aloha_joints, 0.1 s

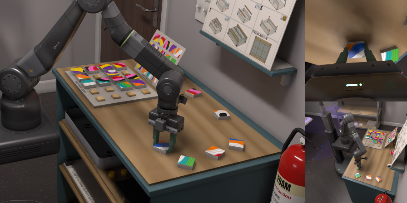R joints 40 46 78 0 56 -70, 440 -399 24, 0 0 -100, 50 -86 0, 49. Torso joints 405. Base. Camera -300 -1622 905, 44 78 -45, 89 -45 7
[0.692, 0.802, 1.355, 0.004, 0.986, -1.222, 0.45, 0.405, 0.000, 0.000, 0.000]

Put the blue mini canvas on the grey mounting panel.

[0.693, 0.794, 1.353, 0.003, 0.997, -1.221, 0.36, 0.405, 0.000, 0.000, 0.000]
